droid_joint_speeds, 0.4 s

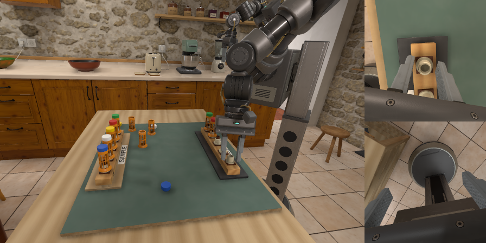R joints 149 3 -96 112 -57 52 -147, 317 14 1144, 0 0 -100, 0 -100 0, 110. L joints 38 143 -89 127 -45 -1 20, -1 664 910, -12 21 -97, 87 50 0, 34. Torso joints 647. Base. Camera -153 1160 1222, 52 -76 -38, -82 -58 5

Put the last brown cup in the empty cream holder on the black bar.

[-0.01, 0.00, 0.00, 0.01, 0.00, -0.01, 0.00, 0.00, 0.29, 0.04, 0.21, 0.00, -0.44, 0.07, 0.00, 0.69, 0.002, 0.000, 0.000, 0.000]
